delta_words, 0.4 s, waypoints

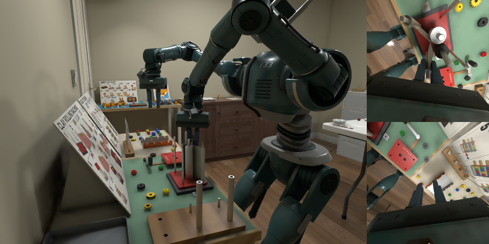R -130 146 1004, 0 100 0, -98 0 21, 26. L 31 260 774, 0 100 0, -97 0 23, 13. Base. Camera 372, 0 22 98, 100 1 0

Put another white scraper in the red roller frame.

R right 0 L down 1 tipaway 0 open 15 B500500500
